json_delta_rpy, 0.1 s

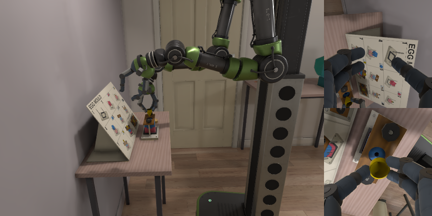R 503 -21 950, -5 -3 -100, -77 -63 5, 20, tips 0 -18 145, 12 19 146, -12 19 146. L 508 268 1128, 55 4 -83, 83 -3 55, 39, tips 0 29 146, 12 -27 147, -12 -27 147. Camera 243 1057 1362, 16 -92 -35, -99 -16 -4

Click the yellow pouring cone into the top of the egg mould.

{"right": {"position": {"x": 0.4, "y": 0.1, "z": -3.8}, "rotation": {"roll": -0.5, "pitch": 0.2, "yaw": 0.0}, "grip": 0.04}}
